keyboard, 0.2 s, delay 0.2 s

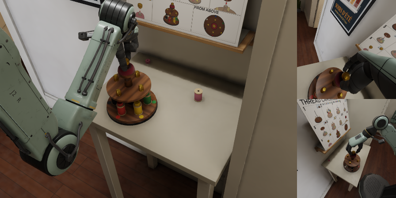R -123 589 777, 1 100 0, -2 0 100, 32, tips 19 31 149, 30 82 150, 8 82 150, -13 49 79. Camera 800, -5 70 71, 100 8 0

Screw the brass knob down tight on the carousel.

> d1 q17 x10 thumb 0 6 0 index 0 -6 0 middle 0 -5 0
